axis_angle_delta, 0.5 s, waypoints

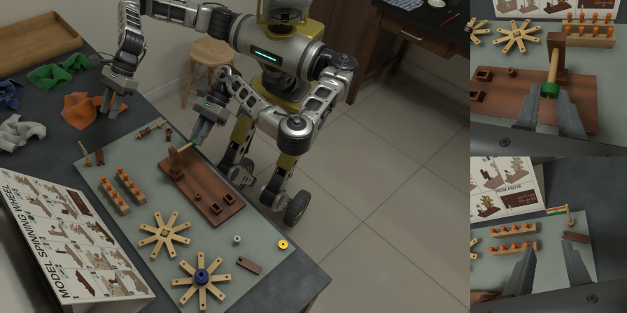R 531 -269 204, 64 0 -76, -12 -99 -10, 34. L 418 -35 138, 78 0 -63, -22 -94 -26, 21. Base. Camera 944 473 938, -52 -36 -77, -59 81 2

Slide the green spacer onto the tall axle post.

right position: 0.0 0.0 0.1; rotation: 0.63 -0.70 -0.34 0.1
left position: 1.1 -0.2 0.0; rotation: -0.40 0.48 -0.78 0.2; gripper: 0.0
base: 0.0 0.0 0.0
